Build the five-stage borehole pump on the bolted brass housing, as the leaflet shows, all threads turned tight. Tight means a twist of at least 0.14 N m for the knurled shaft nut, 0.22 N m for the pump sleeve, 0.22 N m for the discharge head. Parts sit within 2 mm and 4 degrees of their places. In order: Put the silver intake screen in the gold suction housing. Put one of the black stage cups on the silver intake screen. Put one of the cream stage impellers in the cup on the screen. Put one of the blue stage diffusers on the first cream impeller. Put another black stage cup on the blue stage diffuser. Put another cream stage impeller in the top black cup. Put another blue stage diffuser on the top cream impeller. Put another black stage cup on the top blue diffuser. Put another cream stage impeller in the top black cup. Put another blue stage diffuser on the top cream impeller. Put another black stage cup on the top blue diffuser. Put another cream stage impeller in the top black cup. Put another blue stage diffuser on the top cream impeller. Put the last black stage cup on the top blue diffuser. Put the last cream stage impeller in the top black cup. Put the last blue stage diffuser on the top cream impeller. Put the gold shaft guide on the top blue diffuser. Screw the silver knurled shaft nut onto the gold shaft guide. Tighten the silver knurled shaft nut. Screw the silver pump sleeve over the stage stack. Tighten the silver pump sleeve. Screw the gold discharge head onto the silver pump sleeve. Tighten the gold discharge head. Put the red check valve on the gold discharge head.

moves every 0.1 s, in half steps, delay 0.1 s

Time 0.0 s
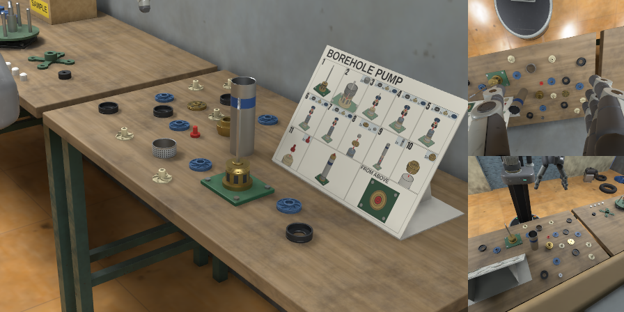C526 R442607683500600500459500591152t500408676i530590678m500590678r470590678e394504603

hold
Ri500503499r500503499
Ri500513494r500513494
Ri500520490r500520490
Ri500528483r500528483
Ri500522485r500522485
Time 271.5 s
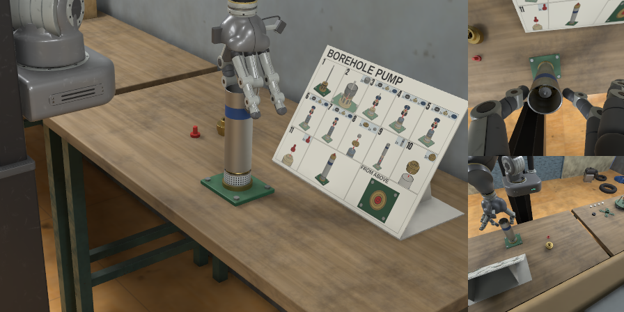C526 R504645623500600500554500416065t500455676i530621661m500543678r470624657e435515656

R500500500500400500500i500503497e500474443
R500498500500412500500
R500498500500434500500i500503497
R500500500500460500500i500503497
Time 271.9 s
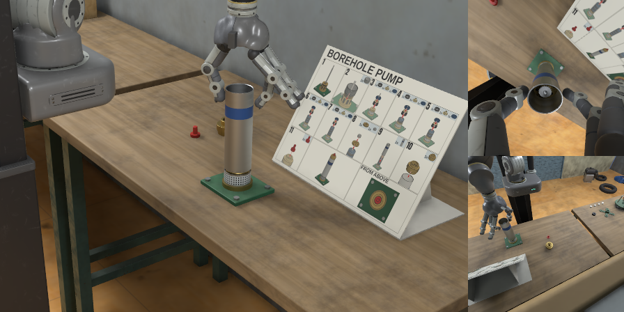C526 R504645624500600500597500475065t500455676i530619662m500543678r470624657e435509643

R500500500500484500500i500503497
R500500500i500503497
R500500500500500500500
Ri500505496
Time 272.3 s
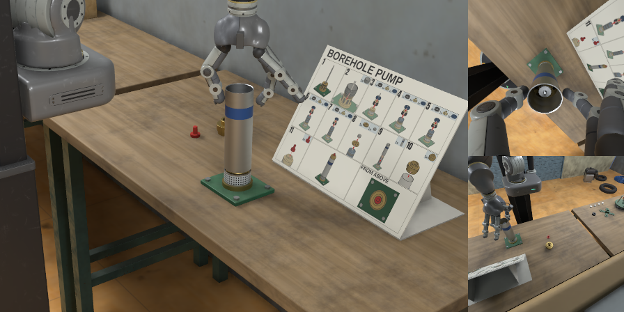C526 R504645623500600500600500494065t500455676i530616664m500543678r470624657e435507640

hold
R500500500500502500500t500505500i500509492m500495500
R500500500500506500500
R500500500500508500500t500505500i500504496m500495500
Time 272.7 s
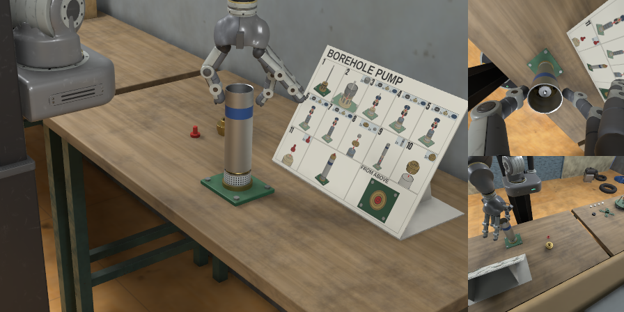C526 R504645623500600500600500493062t500456676i530621660m500541678r470624657e435507640

R500500500500506500500t500499500m500495500
R500500500500516500500t500499500m500495500
R500500500500534500500t500501500m500499500
R500500500500556500500t500509498i500503498m500490497r500498502e499512535
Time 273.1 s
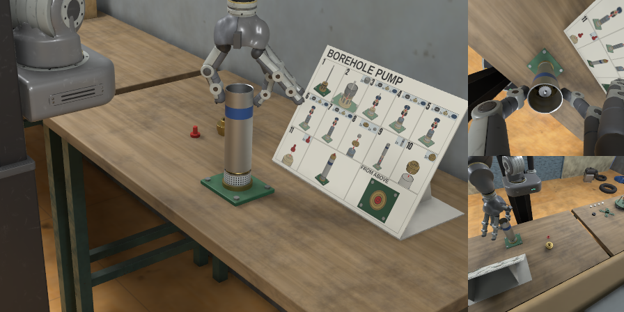C526 R504645623500600500598500481057t500457676i530620661m500537679r470624657e435508641

R498500500500578500500t500517497i500499501m500479494r500493506
R500500500500592500500t500522495i500495504m500470491
R500500500500596500500i500492506m500471491r500492506
R500500500500596500500t500521495i500492506m500470491r500492506e497538569
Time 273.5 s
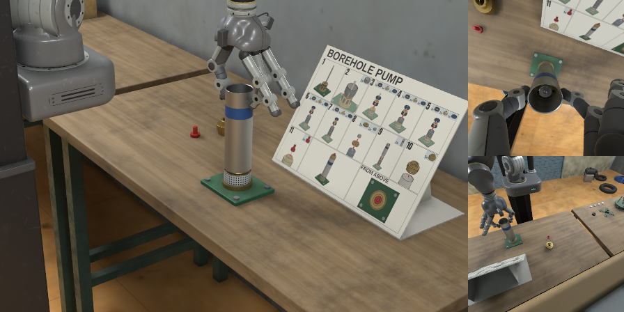C526 R504645623500600500569500428053t500459676i530618663m500536678r470618662e435512651

R500500500500596500500i500492506r500492506
R500500500500596500500i500492505r500492505
R500500500500596500500i500492505r500492505
R500500500500596500500i500496503r500492505
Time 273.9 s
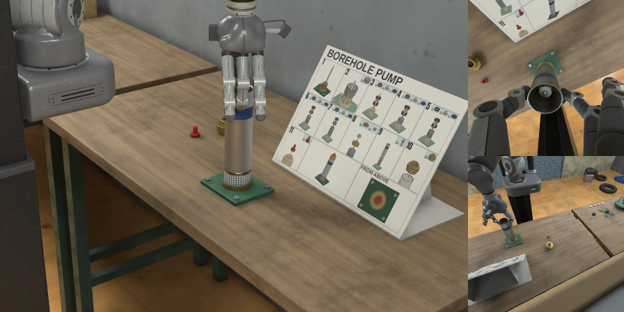C526 R504645623500600500501500400053t500459676i530608670m500536678r470609669e434521666

R500500500500596500500i500494503r500492505
R500500500500596500500i500496502r500492504
R500500498500596500500i500501499
R500500498500596500500
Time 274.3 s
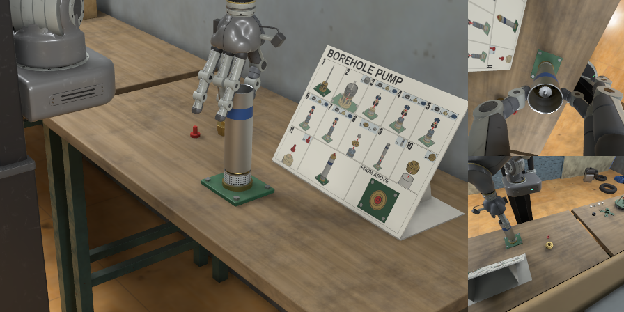C526 R504645624500600500426500433053t500460676i530598676m500536678r470598675e435538683

R500500498500596500500r500496501
R502500498500596500500
R502500498500596500500
R500500498500586500500
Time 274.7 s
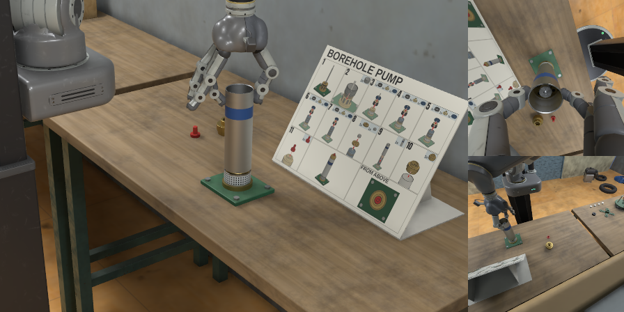C526 R504646624500600500400500491053t500460676i530602674m500536678r470594676e436550691

R500500498500566500500
R500500498500540500500
R500500498502518500500
hold
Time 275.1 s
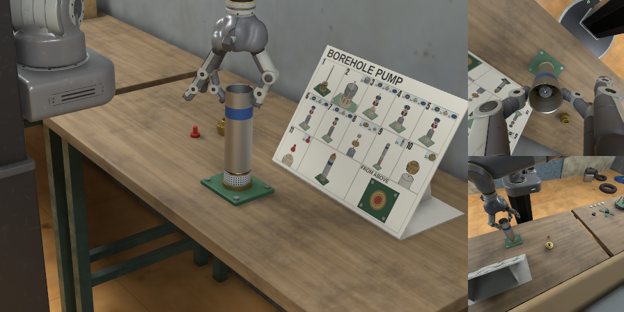C526 R504646624500600500406500534053t500460676i530603674m500536678r470594676e437561696

hold
R500500498498496500500t500510498i500503498m500484496
R500500498498494500500t500499500i500501500m500499500
R500500498500492500500t500498500m500501500
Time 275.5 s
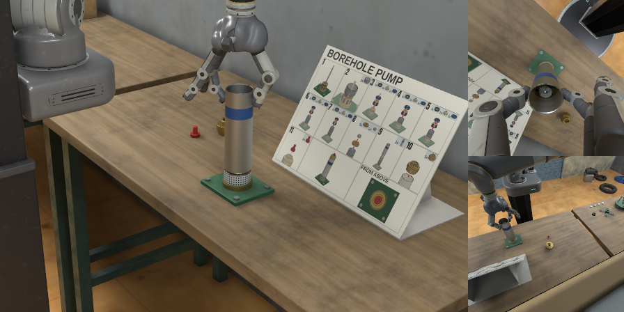C526 R504646624500600500406500533054t500460676i530602674m500537678r470594676e438561696

R500500498500488500500t500497500m500502500
R500500498500472500500t500497500m500503500
R500500500500452500500t500496500i500506496m500505500r500509496
R500500498500426500500i500514491r500519490
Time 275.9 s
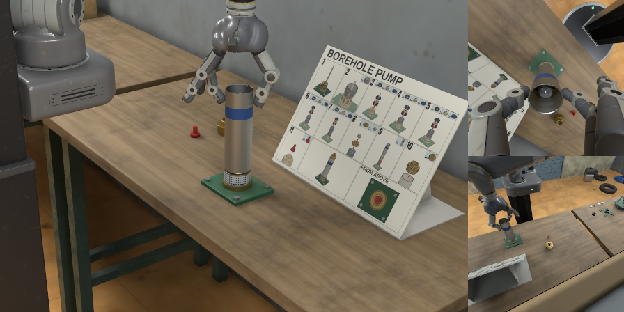C526 R504646624500600500401500517060t500457676i530603673m500540678r470594676e438558694

R500500498500404500500t500499500i500516488m500503500r500518490
R500500500500396500500m500501500r500516490
R500500500500394500500i500510492r500513491
R500498500500394500500r500511492
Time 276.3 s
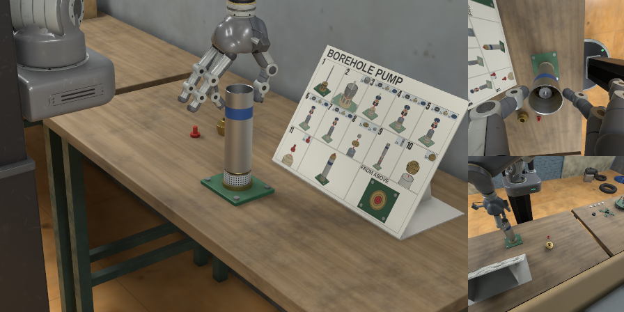C526 R504646623500600500415500447065t500455676i530619662m500543678r470615664e436544687

R500498498500394500500i500504496
R500498498500396498500r500503497
R502500500500396498500i500501499
R500500500500396500500r500502498
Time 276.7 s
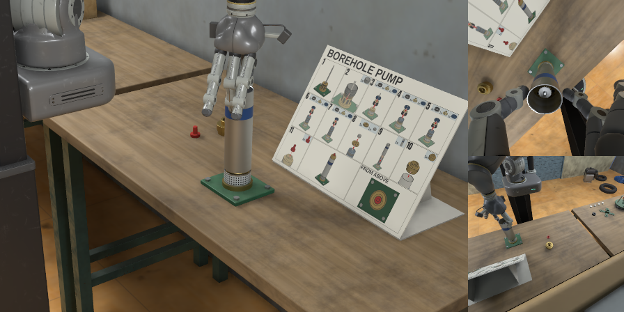C526 R504646623500600500482500402065t500455676i530623658m500543678r470623659e435527673

R500500500500396500500r500504497
R500498500500396500500
R500498500500396500500r500502498e501462435
R502500502500396500500
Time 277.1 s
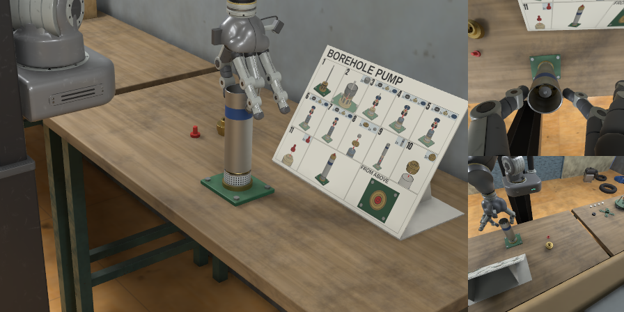C526 R504646623500600500559500419065t500455676i530625657m500543678r470625657e435515657

R500500502500394500500
R500498500500394500500
R500498500500400500500
R500500502500420500500
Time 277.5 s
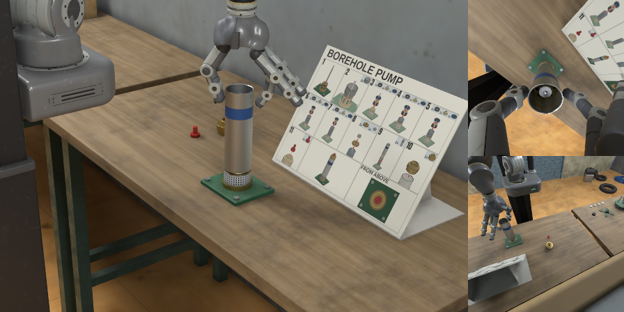C526 R504645623500600500599500488065t500455676i530624657m500543678r470625657e435508642

R500500500500442500500
R500500500500470500500
R500500500500492500500
hold
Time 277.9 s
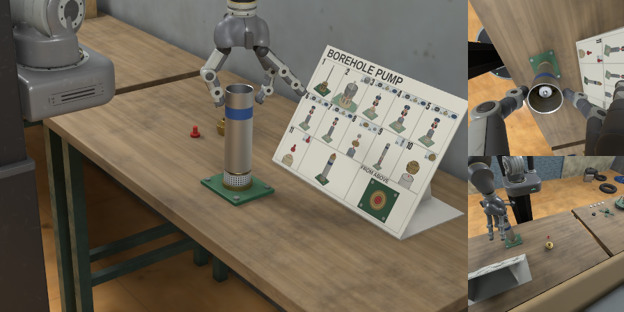C526 R504645624500600500597500525065t500455676i530624657m500543678r470625657e436506636

hold
R500500500500504500500t500505500m500495500
R500500500500506500500
R500500500500506500500t500505500m500495500
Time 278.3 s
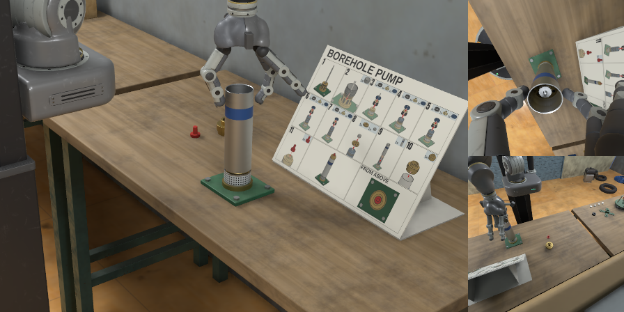C526 R504645624500600500597500524062t500456676i530624657m500541678r470625657e436506636

R500500500500510500500t500500499m500495500e499502510
R500500500500528500500t500499500m500495500e498504518
R500500500500548500500t500501500m500499500
R500500498500572500500t500510499i500497503m500489498r500497503
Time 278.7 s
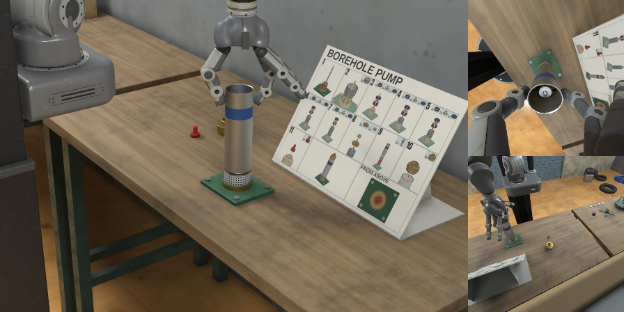C526 R504646624500600500600500507057t500457676i530624657m500537678r470625657e436507638

R498500498500594500500t500518497i500493506m500478494r500493506
R498502500500602500500t500522495i500493506m500471491r500493506e496524561
R500502500500604500500t500520495i500492506m500471491r500492506
R500500500500604500500t500521494i500492506m500469490r500492506
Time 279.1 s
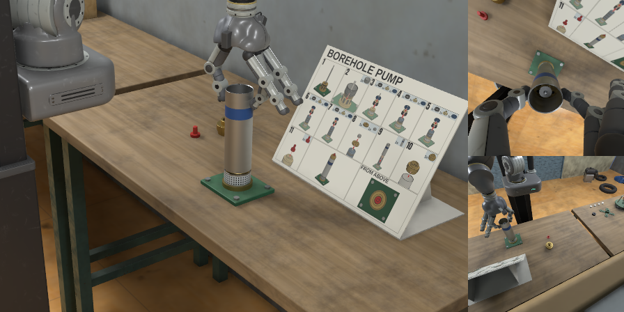C526 R504646623500600500580500440053t500460676i530618662m500536678r470619662e435510648

R500500498500602500500t500521495i500492506r500492506
R500500498500602500500i500492505r500492505
R500500498500604500500i500492505r500492505e501556579
R502500498500604500500i500493504r500492505
